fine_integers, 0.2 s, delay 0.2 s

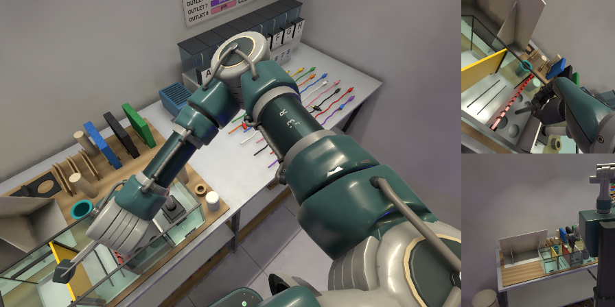R 401 104 155, 4 -5 -100, 94 35 2, 2, tips 14 37 124, 24 55 125, 5 54 126, -10 43 56, -22 42 51. Base. Head -28 54. Camera 118 -35 704, 51 -27 -81, -47 -88 0
40141,10380,15523,17633,25283,-247,243,1422,3708,12424,2360,5514,12501,540,5389,12590,-985,4288,5567,-2170,4166,5111,0,0,0,-4902,9494

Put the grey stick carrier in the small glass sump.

40247,10361,14403,17639,25279,-138,0,1656,5468,11752,2122,4482,12086,530,4629,12194,-1011,4286,5550,-2093,4078,5198,-3,10,-1,-4912,9493
